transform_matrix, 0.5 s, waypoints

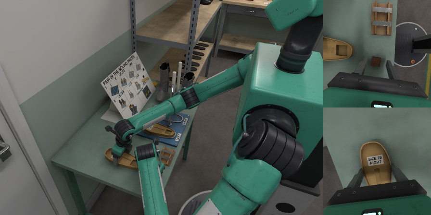R 606 76 20, 19 -1 -98, -4 -100 0, 80. L 415 110 42, -4 -29 -95, -99 13 0, 56. Base. Camera 198 667 906, 26 -73 -63, -93 -36 4
right matrix: 0.982 -0.036 0.186 0.606 -0.036 -0.999 -0.005 0.076 0.186 -0.002 -0.982 0.020; gripper: 0.080
left matrix: -0.124 -0.992 -0.037 0.415 -0.947 0.129 -0.295 0.110 0.297 -0.001 -0.955 0.042; gripper: 0.056
base: 0.000 0.000 0.000

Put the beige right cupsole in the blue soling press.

right matrix: 0.982 -0.036 0.186 0.605 -0.036 -0.999 -0.005 0.076 0.186 -0.001 -0.983 0.030; gripper: 0.068
left matrix: -0.124 -0.992 -0.037 0.415 -0.947 0.129 -0.295 0.111 0.297 -0.001 -0.955 0.042
